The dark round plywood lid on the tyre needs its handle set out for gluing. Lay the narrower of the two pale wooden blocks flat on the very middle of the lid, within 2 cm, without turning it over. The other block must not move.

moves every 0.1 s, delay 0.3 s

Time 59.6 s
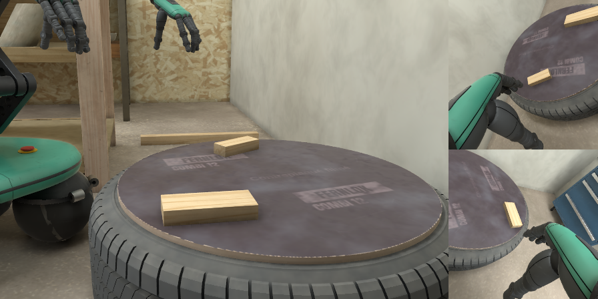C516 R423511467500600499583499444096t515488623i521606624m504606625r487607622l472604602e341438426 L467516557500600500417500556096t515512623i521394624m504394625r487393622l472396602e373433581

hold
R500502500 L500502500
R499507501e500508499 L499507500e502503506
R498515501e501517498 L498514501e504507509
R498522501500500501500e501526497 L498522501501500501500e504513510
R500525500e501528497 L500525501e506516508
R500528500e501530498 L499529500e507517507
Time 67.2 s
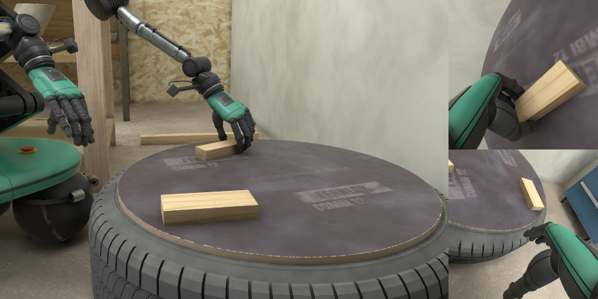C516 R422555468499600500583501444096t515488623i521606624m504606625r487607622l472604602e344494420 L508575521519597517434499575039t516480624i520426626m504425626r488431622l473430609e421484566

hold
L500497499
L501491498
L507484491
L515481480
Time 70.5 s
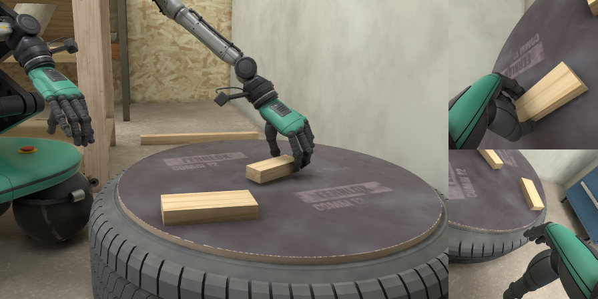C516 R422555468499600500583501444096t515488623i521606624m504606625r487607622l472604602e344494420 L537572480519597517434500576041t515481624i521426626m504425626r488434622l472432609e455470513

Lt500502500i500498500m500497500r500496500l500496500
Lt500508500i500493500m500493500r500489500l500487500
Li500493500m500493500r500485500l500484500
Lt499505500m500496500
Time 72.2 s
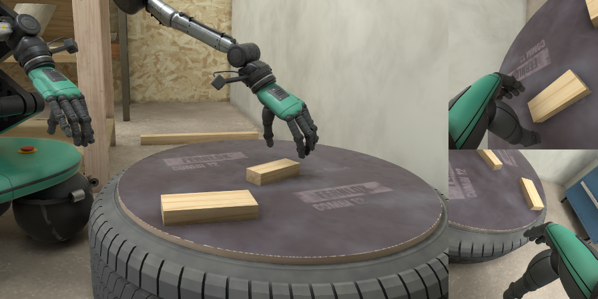C516 R422555468499600500583501444096t515488623i521606624m504606625r487607622l472604602e344494420 L535560481519597517434500575080t515501624i521406626m504406626r487405622l472404607e445482537

L487483503
hold
hold
hold
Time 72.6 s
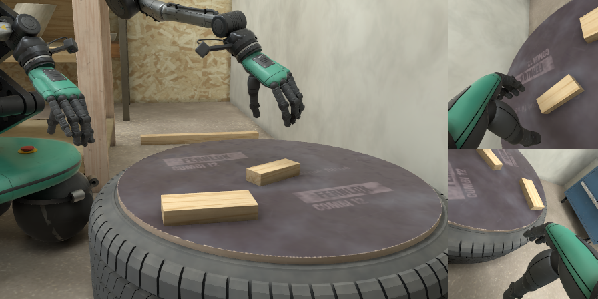C516 R422555468499600500583501444096t515488623i521606624m504606625r487607622l472604602e344494420 L527547484520597517434500575080t515501624i521406626m504406626r487405622l472404607e440483548

hold
L500499500
hold
hold
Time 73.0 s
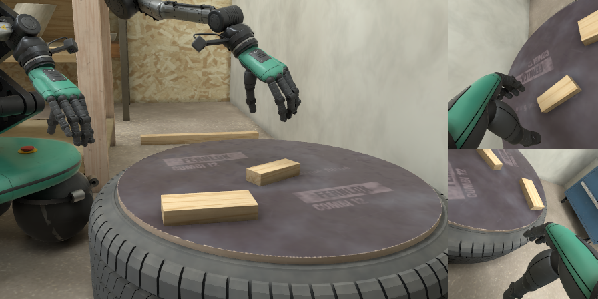C516 R422555468499600500583501444096t515488623i521606624m504606625r487607622l472604602e344494420 L526545484519597517434500575080t515501624i521406626m504406626r487405622l472404607e439483549

hold
hold
hold
hold
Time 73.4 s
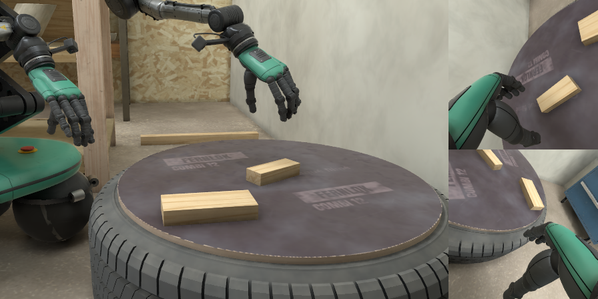C516 R422555468499600500583501444096t515488623i521606624m504606625r487607622l472604602e344494420 L526545484519597517434500575080t515501624i521406626m504406626r487405622l472404607e439483549

hold
hold
hold
hold
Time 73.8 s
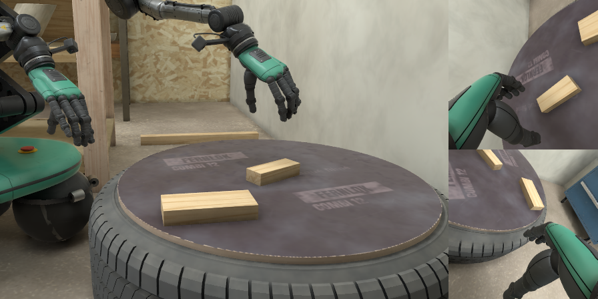C516 R422555468499600500583501444096t515488623i521606624m504606625r487607622l472604602e344494420 L526545484519597517434500575080t515501624i521406626m504406626r487405622l472404607e439483549

done
